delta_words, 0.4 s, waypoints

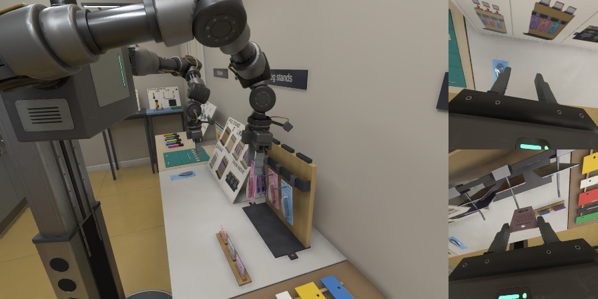R 76 303 659, -12 99 -3, 22 0 -98, 57. L -143 397 1060, 6 100 1, 23 0 -97, 51. Base. Camera 543, -2 34 94, 100 5 0

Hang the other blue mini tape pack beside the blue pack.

R right 6 down 30 away 5 ccw 4 tipright 2 close 4 L left 77 down 53 away 51 tipnear 1 ccw 7 tipleft 3 B500500500
